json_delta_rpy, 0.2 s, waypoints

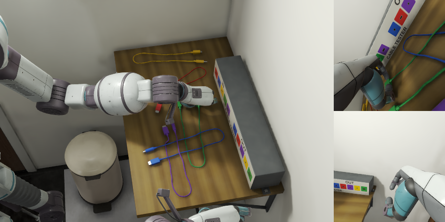R 642 -256 153, 34 40 -85, 94 -21 28, 14, tips 24 34 133, 26 83 136, 9 54 93. L 686 231 3, 9 46 -88, -99 8 -6, 5, tips 25 -40 132, 27 -76 135, 9 -55 86. Base. Camera 418 -640 1205, 10 58 -81, 98 -18 -1

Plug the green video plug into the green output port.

{"right": {"position": {"x": 0.2, "y": -0.1, "z": -0.5}, "rotation": {"roll": 0.1, "pitch": 0.1, "yaw": -0.1}, "grip": 0.13, "thumb": {"thumb_x": -0.1, "thumb_y": -0.3, "thumb_z": 0.2}, "index": {"index_x": -0.4, "index_y": -0.5, "index_z": -0.1}, "middle": {"middle_x": 0.0, "middle_y": 0.0, "middle_z": 0.1}}, "left": {"position": {"x": -0.4, "y": -0.2, "z": -3.2}, "rotation": {"roll": 0.1, "pitch": 0.3, "yaw": 0.0}, "grip": 0.00, "thumb": {"thumb_x": 0.0, "thumb_y": -9.0, "thumb_z": -3.0}, "index": {"index_x": 1.6, "index_y": 9.3, "index_z": -4.5}, "middle": {"middle_x": 0.0, "middle_y": 0.0, "middle_z": -4.0}}, "base": {"forward": 0.1, "left": 0.1, "turn_left": 0.0}}
